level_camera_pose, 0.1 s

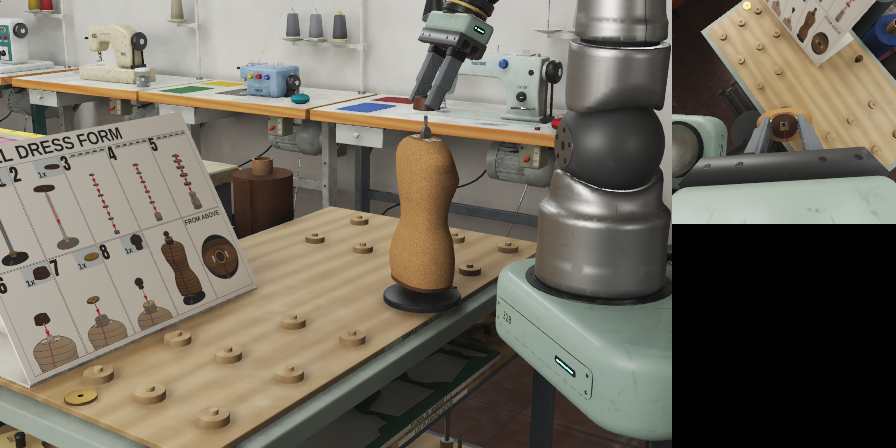R 127 178 1274, -42 89 -17, -38 0 93, 38. Base. Camera 492, 0 27 96, 100 1 0
R532545569458589483462500593038 B500500500

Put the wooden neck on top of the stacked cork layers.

R532548569458589483462500593034
